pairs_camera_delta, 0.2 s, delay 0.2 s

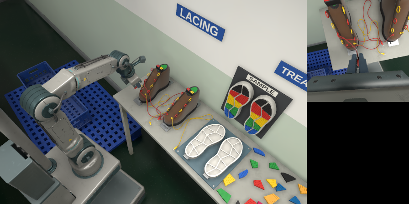R -78 -88 1120, 29 39 87, 55 68 -49, 6. Camera 1034, 0 -61 -79

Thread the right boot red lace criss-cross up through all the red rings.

position x=+59 y=-51 z=-86 rotation rx=+9.2 ry=+10.4 rz=-1.1 grip=-6
